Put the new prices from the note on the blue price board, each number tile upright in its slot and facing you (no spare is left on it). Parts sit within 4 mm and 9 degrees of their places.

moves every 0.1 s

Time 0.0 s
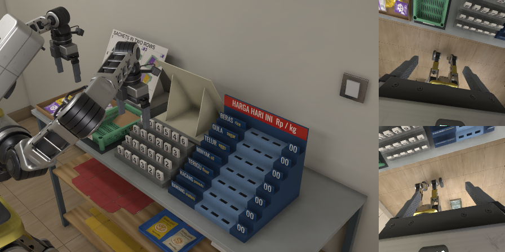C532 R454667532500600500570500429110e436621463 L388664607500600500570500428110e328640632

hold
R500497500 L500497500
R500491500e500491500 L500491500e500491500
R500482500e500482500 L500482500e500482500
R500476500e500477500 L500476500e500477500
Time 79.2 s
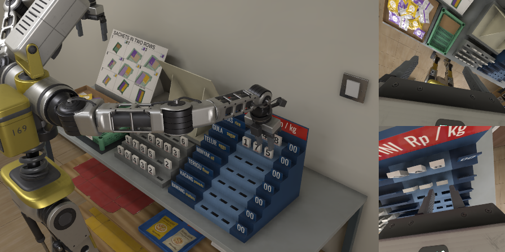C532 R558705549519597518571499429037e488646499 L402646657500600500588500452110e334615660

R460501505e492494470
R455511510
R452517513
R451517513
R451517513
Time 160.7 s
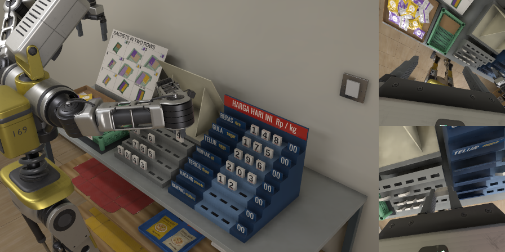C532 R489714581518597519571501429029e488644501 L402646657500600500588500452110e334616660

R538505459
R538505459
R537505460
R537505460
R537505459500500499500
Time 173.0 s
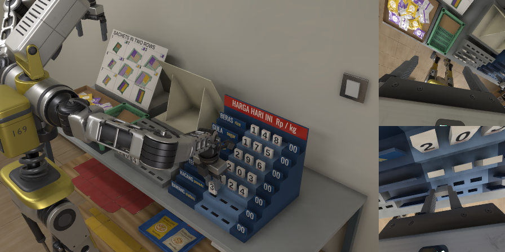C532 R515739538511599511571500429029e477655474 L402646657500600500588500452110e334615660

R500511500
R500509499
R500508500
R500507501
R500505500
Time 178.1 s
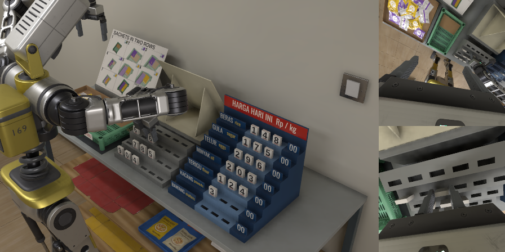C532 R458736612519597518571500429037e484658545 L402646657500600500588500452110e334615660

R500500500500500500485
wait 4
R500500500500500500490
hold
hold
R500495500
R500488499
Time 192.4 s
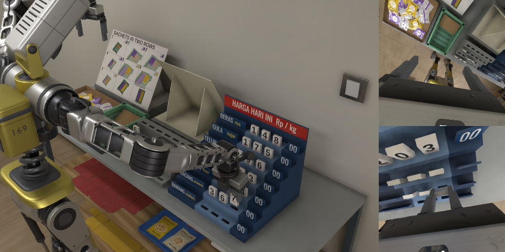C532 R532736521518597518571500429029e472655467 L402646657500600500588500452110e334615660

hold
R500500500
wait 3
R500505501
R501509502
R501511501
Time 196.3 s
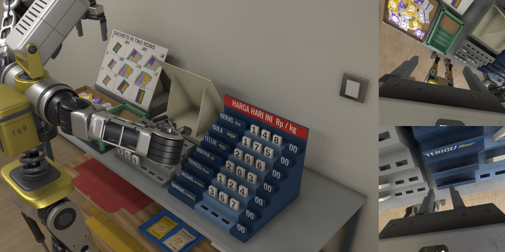C532 R480735558515598515570500429037e481656480 L402646657500600500588500452110e334615660

R459504531499500502500
R459504531499500502500
R459504532
R459503532499500501500
R459503532499500501500
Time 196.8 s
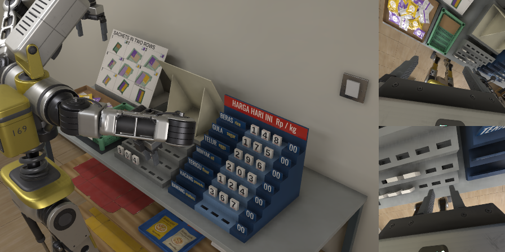C532 R459737576513598513570500429037e489661508 L402646657500600500588500452110e334615660

R459504532499500501500e497512558
R460505531e492510557
R467506529500500501500
R475509526
R485510522500500501500
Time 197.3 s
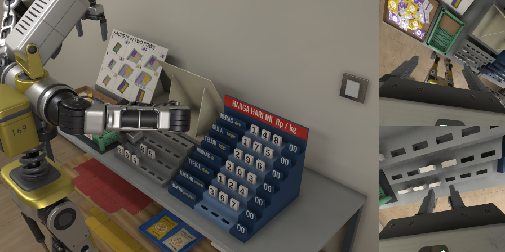C532 R442741592512599512570500429037e486668535 L402646657500600500588500452110e334615660

R493510517
R497507510
R499504505500499500500
R500502502
hold
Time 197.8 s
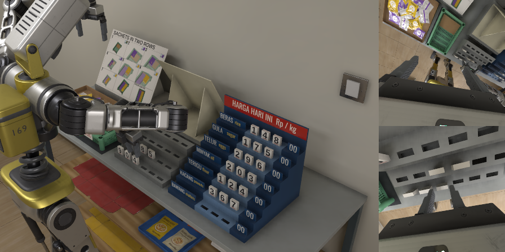C532 R441743596511599511571500429037e484670540 L402646657500600500588500452110e334615660

hold
hold
R501508500
R502516501
R502517501
R501513501
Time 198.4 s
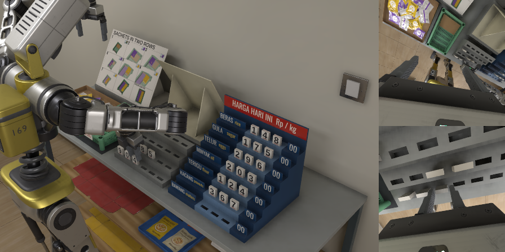C532 R442748596511599511571500429037e484673540 L402646657500600500588500452110e334615660

R500509501
hold
hold
R500500500500500501485
hold
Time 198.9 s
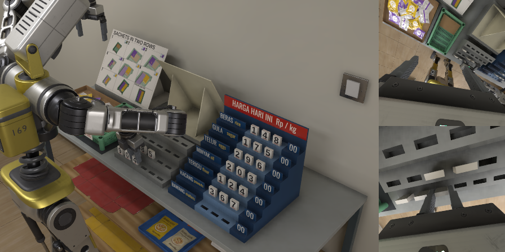C532 R442751596511599511571500429029e483674540 L402646657500600500588500452110e334615660

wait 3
R500501500500500500490
hold
hold
R500495500
R500489499
R498482498e503488501
R496477495
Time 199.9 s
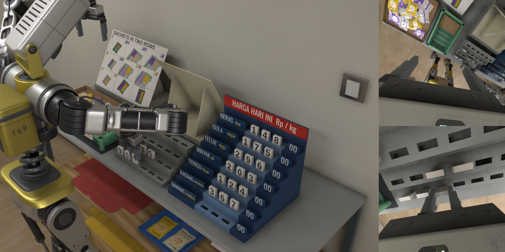C532 R442746596510599512571501429029e484672540 L402646657500600500588500452110e334615660

R497473488
R500472482499500500500
R509475475
R519480470
R529490466
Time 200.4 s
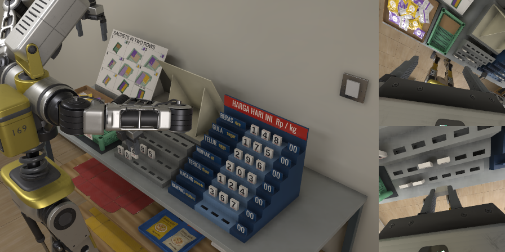C532 R444733585510599511571500429029e488664529 L402646657500600500588500452110e334615660

R537498465e509488441
R541502464e503487439
R541501464
R540501463
R541502463
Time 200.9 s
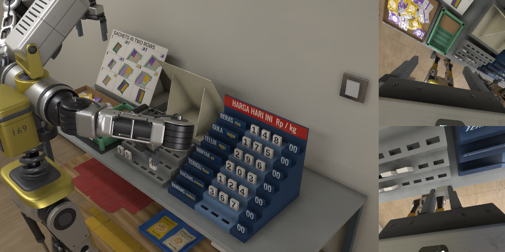C532 R464733565510599511571501429029e487658496 L402646657500600500588500452110e334615660

R541502463
R541501463
R541501463
R541502464500500499500
R541502464
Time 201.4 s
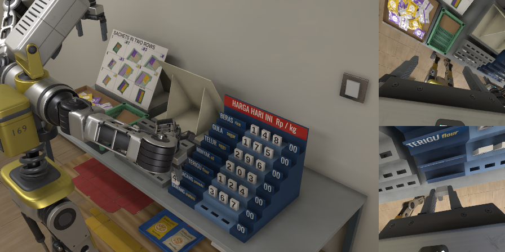C532 R485734544510599511571501429029e474655470 L402646657500600500588500452110e334615660

R540502465
R539506471
R537510480
R530513489
R521514496
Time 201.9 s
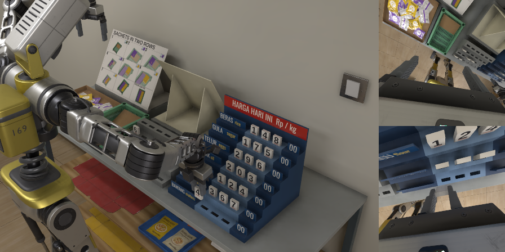C532 R504738530510599511571501429029e469654464 L402646657500600500588500452110e334615660

R512513500
R506510501
R502506501
R501504501
hold
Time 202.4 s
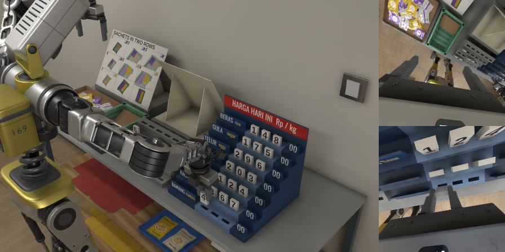C532 R508742530511599511571500429029e472655467 L402646657500600500588500452110e334615660

hold
hold
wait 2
R499507500
R499514500500501500500
R499514500
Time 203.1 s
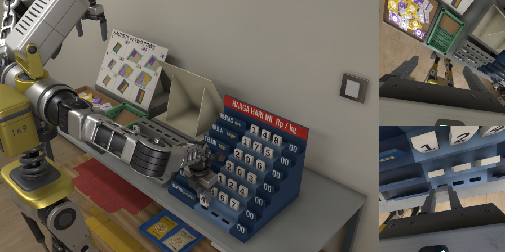C532 R508746530511599511570500429029e473656468 L402646657500600500588500452110e334615660

R500511500
R500509500
R500508500
R500506500
R500505500
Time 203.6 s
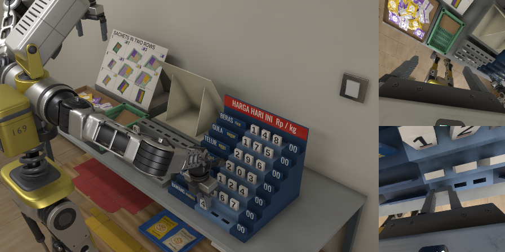C532 R508750530511599511570500429029e474657470 L402646657500600500588500452110e334615660

hold
hold
hold
R500501500500500500514
R500501500500500500508
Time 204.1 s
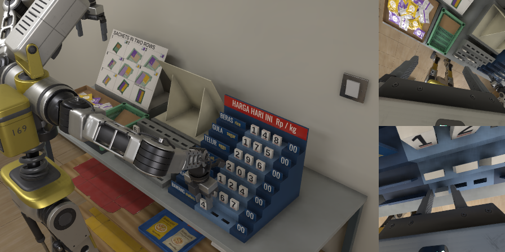C532 R507751530511599511570500429043e474657470 L402646657500600500588500452110e334615660

hold
hold
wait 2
R498493498
R496486495
R493480493
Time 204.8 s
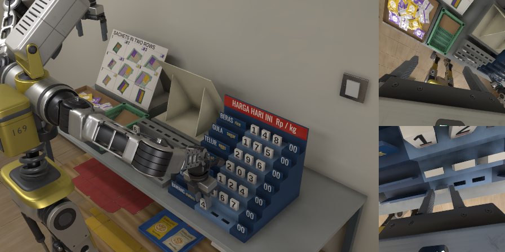C532 R507748529511599511570500429037e473656468 L402646657500600500588500452110e334615660

R490477495
R484476502
R478478512
R472486525501500499500
R470493535
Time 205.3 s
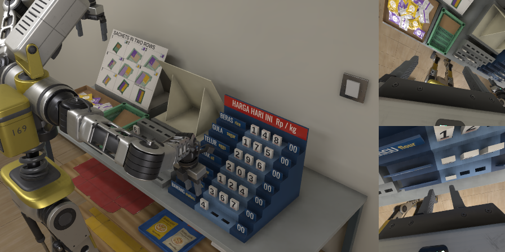C532 R497737534512599511570500429037e469654464 L402646657500600500588500452110e334615660

R469497539
R469497540e522502531 Le500500500
R468497539501499500500e522502536
R469495539501499499500e521502538
R468497539501500499500e520504544
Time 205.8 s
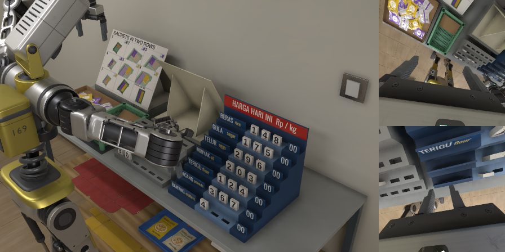C532 R481735555513598512571500429037e481656481 L402646657500600500588500452110e334615660

R468497540e518505549
R469497539501500500500e514505551
R468496539501500500500e511505551
R469496539e507505553
R470497539501500500500e502505554
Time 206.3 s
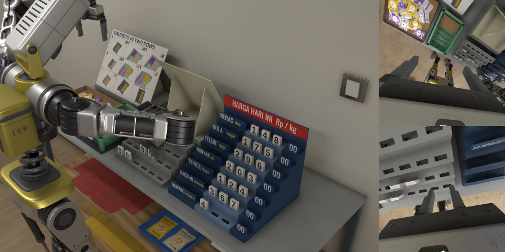C532 R465733577514598514571500429037e490659508 L402646657500600500588500452110e334615660

R475500536
R481503532501499499500
R489506525
R495507519
R499505512
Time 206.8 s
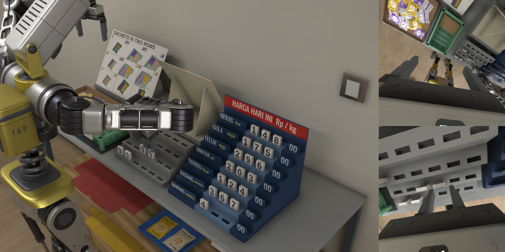C532 R457735593515598514571499430037e489662528 L402646657500600500588500452110e334615660

R500503506
R500502502
hold
hold
hold
